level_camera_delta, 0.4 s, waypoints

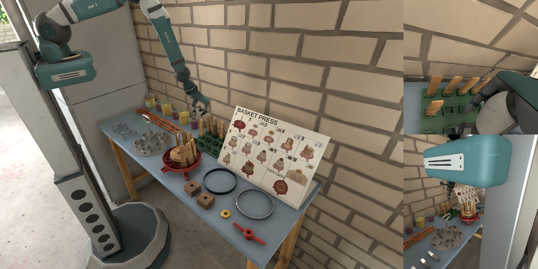R -51 516 989, -25 97 7, 97 24 4, 10, tips 15 29 124, 16 65 125, 7 43 74. Base. Camera 1535, -4 55 84, 100 7 0

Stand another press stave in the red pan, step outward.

R500520540478438468501t500500500i500500500m500500500 B500500500
